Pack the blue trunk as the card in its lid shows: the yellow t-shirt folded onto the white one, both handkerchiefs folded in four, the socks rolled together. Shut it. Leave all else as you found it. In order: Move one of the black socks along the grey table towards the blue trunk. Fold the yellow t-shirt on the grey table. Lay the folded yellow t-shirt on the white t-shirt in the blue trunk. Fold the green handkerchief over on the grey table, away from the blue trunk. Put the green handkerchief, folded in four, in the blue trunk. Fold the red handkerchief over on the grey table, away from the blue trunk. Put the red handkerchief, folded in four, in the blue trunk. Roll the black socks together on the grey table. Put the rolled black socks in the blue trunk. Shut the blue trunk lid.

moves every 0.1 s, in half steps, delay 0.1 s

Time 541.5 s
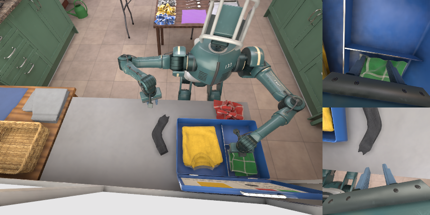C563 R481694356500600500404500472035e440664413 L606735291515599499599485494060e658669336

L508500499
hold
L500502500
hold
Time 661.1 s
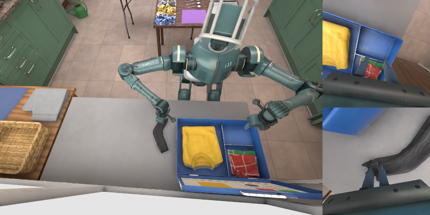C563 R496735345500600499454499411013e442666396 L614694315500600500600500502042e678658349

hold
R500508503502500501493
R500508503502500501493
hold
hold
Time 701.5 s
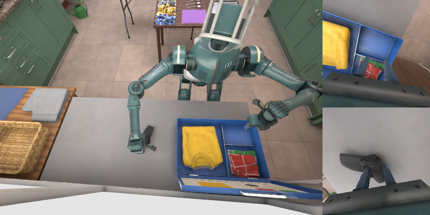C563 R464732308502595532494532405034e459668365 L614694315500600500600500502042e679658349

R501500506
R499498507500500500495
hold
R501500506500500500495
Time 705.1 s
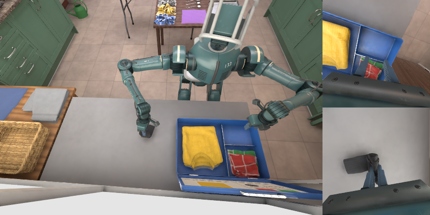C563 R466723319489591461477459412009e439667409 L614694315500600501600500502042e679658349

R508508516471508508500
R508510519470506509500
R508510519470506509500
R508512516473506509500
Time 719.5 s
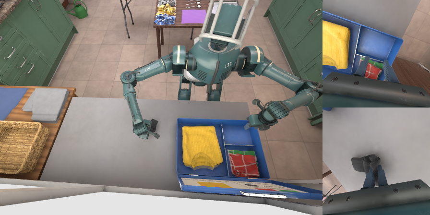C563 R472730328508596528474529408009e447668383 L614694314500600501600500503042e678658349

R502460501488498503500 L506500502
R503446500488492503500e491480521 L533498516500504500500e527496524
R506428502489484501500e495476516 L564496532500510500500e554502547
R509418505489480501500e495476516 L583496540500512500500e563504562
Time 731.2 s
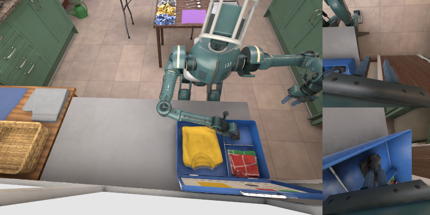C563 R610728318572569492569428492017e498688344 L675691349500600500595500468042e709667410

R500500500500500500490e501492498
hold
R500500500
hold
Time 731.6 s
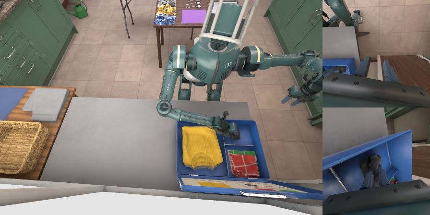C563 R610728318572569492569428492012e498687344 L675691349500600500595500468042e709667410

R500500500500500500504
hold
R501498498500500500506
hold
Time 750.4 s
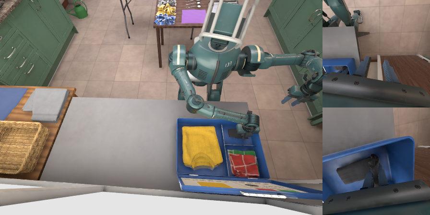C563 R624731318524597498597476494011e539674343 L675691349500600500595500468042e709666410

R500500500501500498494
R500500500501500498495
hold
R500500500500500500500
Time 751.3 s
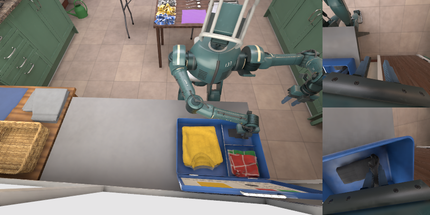C563 R624731318525597498597475494011e539674343 L675691349500600500595500468042e709666410

R476432502
R469414501499500504500
R470418502501502506500
R478422506502514507500
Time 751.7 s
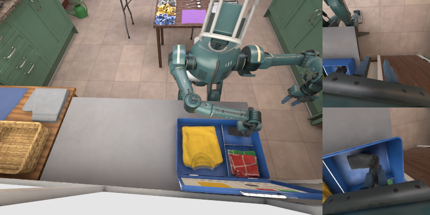C563 R618716319522598498597478493011e534666341 L675691349500600500595500468042e709666410

R485428506504526505500
R488432509502532507500e504452505
R488434509504534508500e507452508
R490434510504534508500e510452510
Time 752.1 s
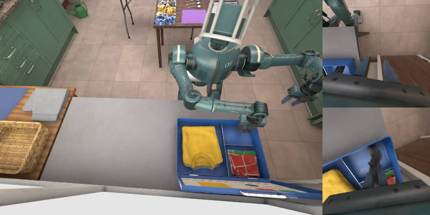C563 R615703320517598496595482476011e534659342 L675691349500600500595500468042e709667410

R489434507505534506500
R489434507502534507500
R488434509502534507500
R490432510502534507500
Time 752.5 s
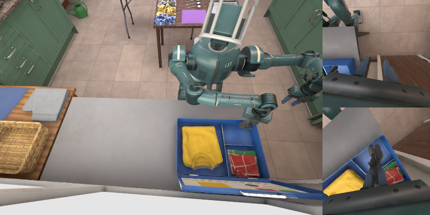C563 R613689322511599495588488453011e535650344 L675691349500600500595500468042e709667410

R489438511505534506500
R492460514505534506500
R495486516505534504500
R498500519506534502500e499490504
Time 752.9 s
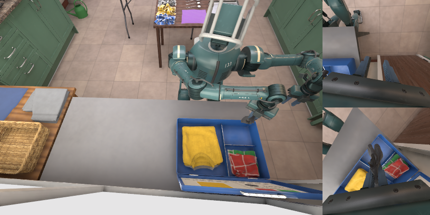C563 R611678325505600496574493433010e538643347 L675691349500600500595500468042e709667410

R500502520506534502500
R498500519506534502500
R498500522506534502500
R497500520506534502500
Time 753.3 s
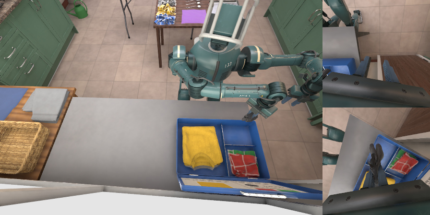C563 R611679329503600499556497417010e538641347 L675691349500600500595500468042e709667410

R498500522506534502500
R500500520506534502500
R500500520505534504500
R500500520505534504500
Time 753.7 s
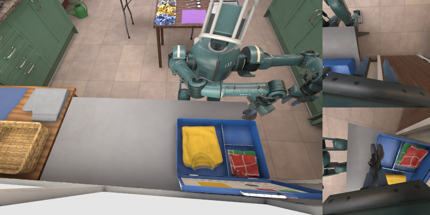C563 R610679333501600502535501406010e538641347 L675691349500600500595500468042e709667410

R498500522504534501500e496490502
R497500520504534501500e494490501
R497500520506534502500e494492501
R500500520506534502500
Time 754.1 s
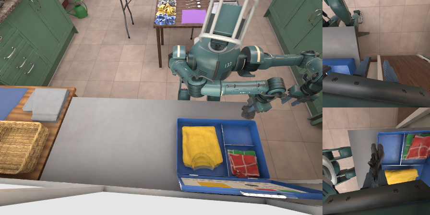C563 R610679338500600505509505401010e537639348 L675691349500600500595500468042e709667410

R501506518506532502500
R499536512507520501500
R499570502507508501500
R500588497508502499500
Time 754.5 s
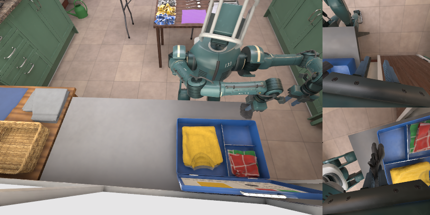C563 R610686340500600510494510401010e536643346 L675691349500600500595500468042e709667410

R501588496507502501500e495544486
R500572487506500499500
R500552474
R499542469506500499500
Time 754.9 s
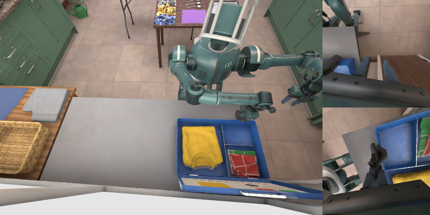C563 R610700338501599514494514401010e536650344 L675691349500600500595500468042e709667410

R499540469
R500532467504502501500
R502522468504500501500
R500518467506500499500
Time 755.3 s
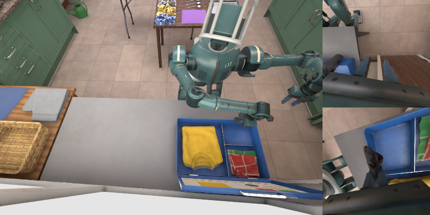C563 R610707332501599517494517402010e537656343 L675691349500600500595500468042e709667410

R502520468
R502524478
R502528491
R501530498
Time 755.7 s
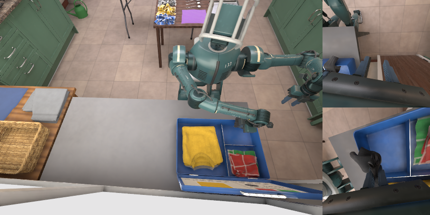C563 R610712326501598519494519402010e540659343 L675691349500600500595500468042e709667410

R501532498
R501532498502502501500e502512501
R501530498e504512501
R502528501e502510501
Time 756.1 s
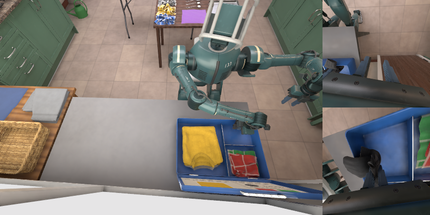C563 R611718326501598519494520402010e540663343 L675691349500600500595500468042e709667410

R500528503
R500524500
R500524500
R499526502
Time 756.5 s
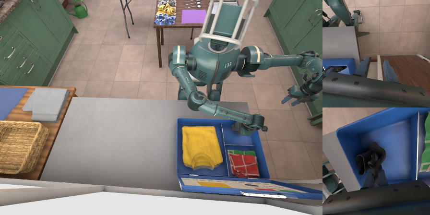C563 R611724326501598520494520402010e540665343 L675691349500600500595500468042e709667409

R500526503
R499524502
R502522501
R500514500
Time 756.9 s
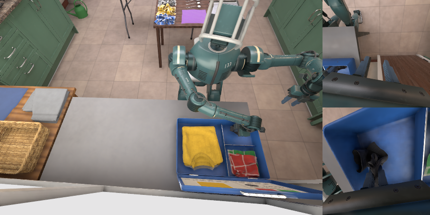C563 R611729326501598520494520402010e540668343 L675691349500600500595500468042e709667409

R500506500500500500500
hold
hold
R500500497500500500507
R501502496500500500510
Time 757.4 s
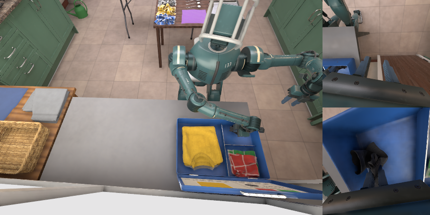C563 R611730326501598519494519402010e541669343 L675691349500600500595500468042e709667409

R499502494498500499504
R499502494497500500504
R499500492
R501502493499500502511
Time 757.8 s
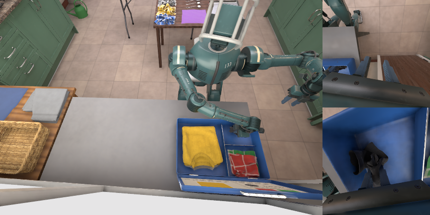C563 R611731325501598518494518402024e541669343 L675691349500600500595500468042e709667409

R501502493
R499502494498500499508
R499500494
R499500492497500500509
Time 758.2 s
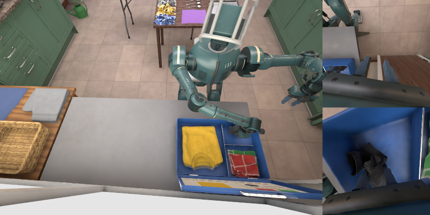C563 R611731324501598518494518402040e541669343 L675691349500600500595500468042e709667409

R499500492497500500500
R499500492497500500509
R499500489
R499500489497500500509
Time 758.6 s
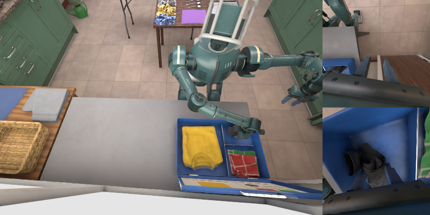C563 R610731322501599516494516401058e541669343 L675691349500600500595500468042e709667409

R500500490
R499500489497500500509
R499500489
R499500489497500500510
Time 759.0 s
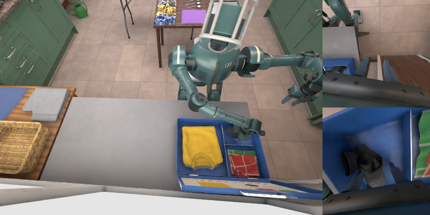C563 R610731320501599514494514401075e542669344 L675691349500600500595500468042e709667409

R500498490
R500498490
hold
hold
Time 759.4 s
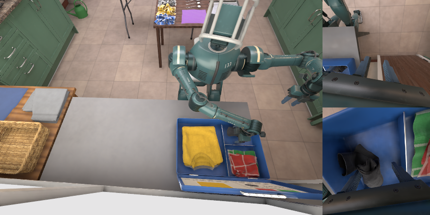C563 R610731318501599513494513401085e543669344 L675691349500600500595500468042e709667409

hold
hold
R501492498
R500484497
R500480497
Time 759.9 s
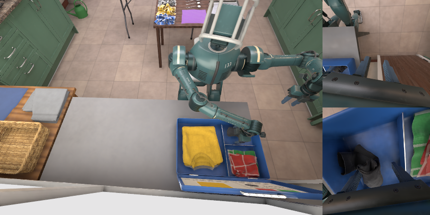C563 R610730317501599513494513401085e543668344 L675691349500600500595500468042e709667409

R498480499
R501480498
R501480498e502484501
R501480498e502484501
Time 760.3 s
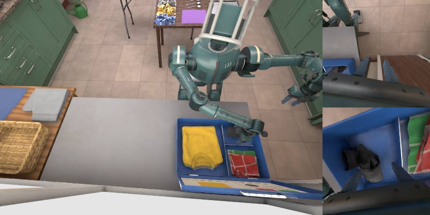C563 R610726317501599513494513401085e543666344 L675691349500600500595500468042e709667410

R500480497e499486502
R500480497e499490502
R500476497e499488502
R498462499496500499500e497476498
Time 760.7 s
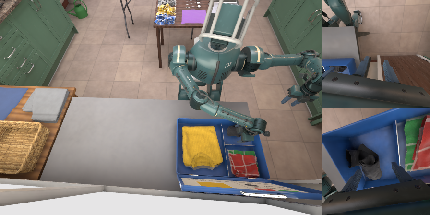C563 R610722317501599513494513401085e543664344 L675691349500600500595500468042e709667410

R498446499492500501500
R501436498490502500500
R501440498492500501500
R498464499494500501500
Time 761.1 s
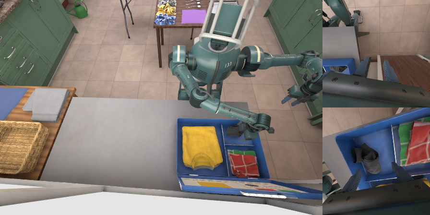C563 R610712316501600508494508401085e542658344 L675691349500600500595500468042e709667410

R500486500
hold
hold
R480512510497500500481
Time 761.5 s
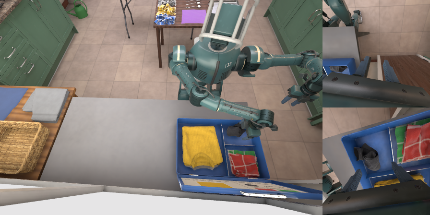C563 R610707316500600506494506400085e542655344 L675691349500600500595500468042e709667410

R460524519494500501462
R448530525494500501500e429498483
R449530526496500499460e434498487
R452530526494500501465e438496492
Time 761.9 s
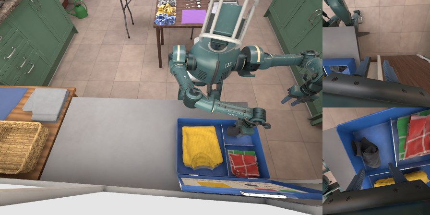C563 R603711319500600503494503400063e532655342 L675691349500600500595500468042e709667410

R454528523494500501500e447502494
R471516515
R488506506
hold
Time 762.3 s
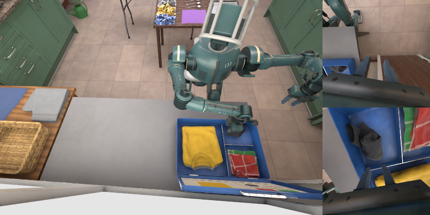C563 R594716324500600499494499400028e521655340 L675691349500600500595500468042e709667410

hold
hold
R500504500
R500510500
R500512500
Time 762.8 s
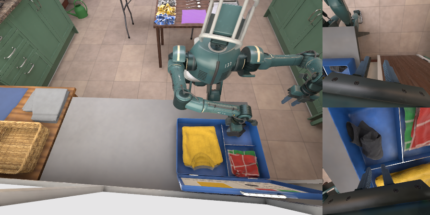C563 R594717324500600499494499400028e521656340 L675691349500600500595500468042e709667410

R500512500
R500512500
R500512500
R500512500
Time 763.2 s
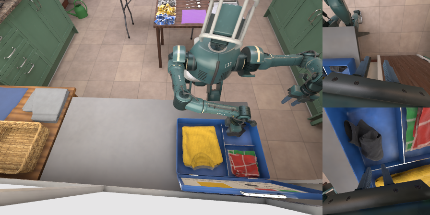C563 R594719324500600499494499400028e521657340 L675691349500600500595500468042e709667410

R500512500
R499512502
R499512502
R500512500
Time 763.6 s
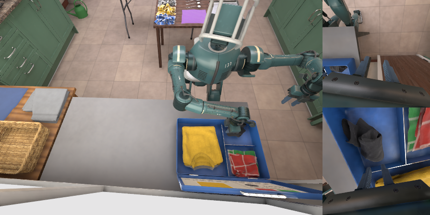C563 R594721324500600499494499400028e521658340 L675691349500600500595500468042e709667410

R500512500
R500512500
R498512499
R498512499
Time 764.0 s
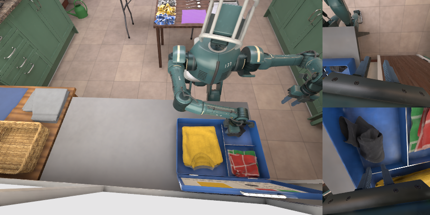C563 R594724324500600499494499400028e521660340 L675691349500600500595500468042e709667410

R500512500
R500512500
R500512500
R499512502
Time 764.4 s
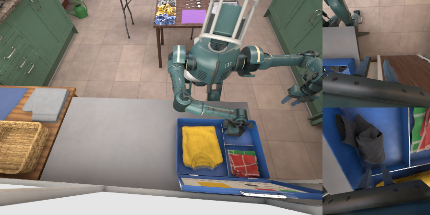C563 R594726324500600499494499400028e521661340 L675691349500600500595500468042e709667410

R499512502
R500512500
R498512499
R500512500
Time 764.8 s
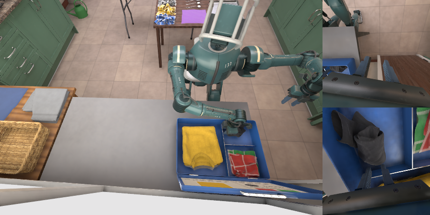C563 R594729324500600499494499400028e521663340 L675691349500600500595500468042e709667410

R500512500
R500512500
R500510500e503500500
R500506500e503498500
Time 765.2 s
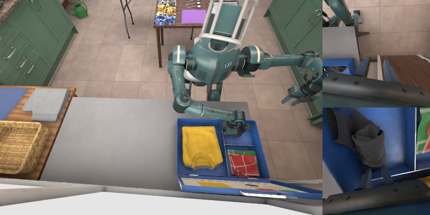C563 R594732324500600499494499400028e521664340 L675691349500600500595500468042e709667410

Re500498500
hold
hold
R507500501
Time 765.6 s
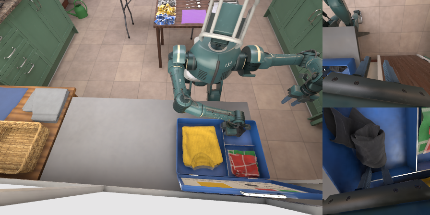C563 R594732324500600499494499400028e521664340 L675691349500600500595500468042e709666410

R514500501
R520500500
R518500499
R518500499
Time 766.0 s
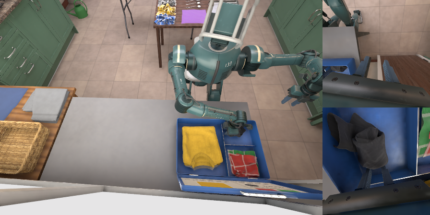C563 R597732324500600499494499400028e525664340 L675691349500600500595500468042e709666410

R518500499
R518500499
R520500500
R520500500
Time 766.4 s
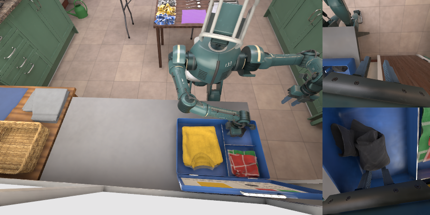C563 R601732324500600499494499400028e529665340 L675691349500600500595500468042e709666410

R520500500
R518500499
R518500499
R518500499
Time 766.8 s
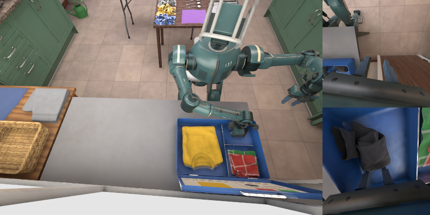C563 R605732324500600499494499400028e532665341 L675691349500600500595500468042e709666410

R518500499
R520500500
R518500499
R518500499
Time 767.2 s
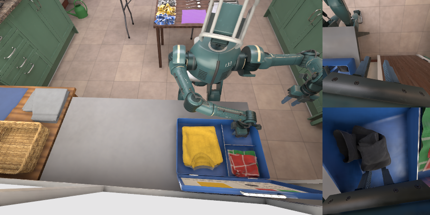C563 R609732324500600499494499400028e536666342 L675691349500600500595500468042e709666410

R517500501
R520500500
R518500499
R511500499e514494505
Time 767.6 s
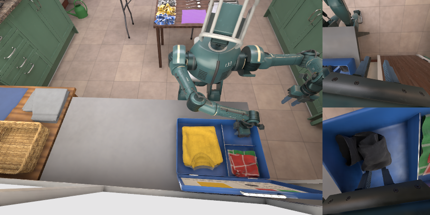C563 R613732324500600499494499400028e541667343 L675691349500600500595500468042e709666410

hold
hold
hold
R492496501
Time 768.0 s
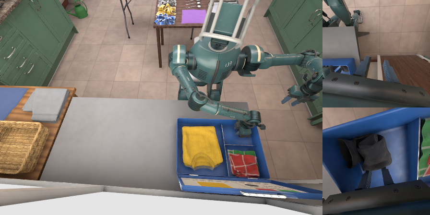C563 R613733324500600499494499400028e542666343 L675691349500600500595500468042e709666410

R484492501
R481490498
R486486499500500500520
R492466497500500490500
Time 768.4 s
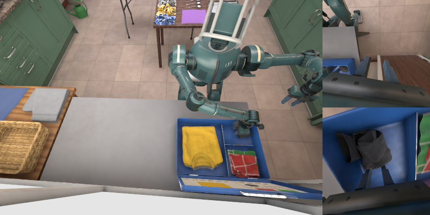C563 R611731324500600499494499400028e539665343 L675691349500600500595500468042e709666410

R502444494499500479540
R507432491497500475500
R510430490498500476540
R510432490500500474533e462478496
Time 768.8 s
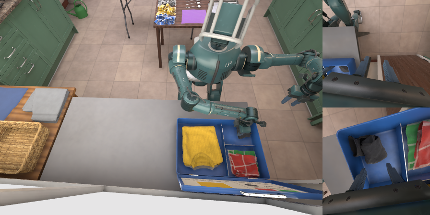C563 R611719322514599498494498400061e531662341 L675691349500600500595500468042e709666410

R509436489498500476500
R505458494499500484500
hold
hold
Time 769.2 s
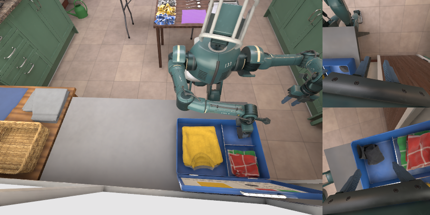C563 R612708321527596497493499400090e525658340 L675691349500600500595500468042e709667410

hold
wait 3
R500502500
hold
hold
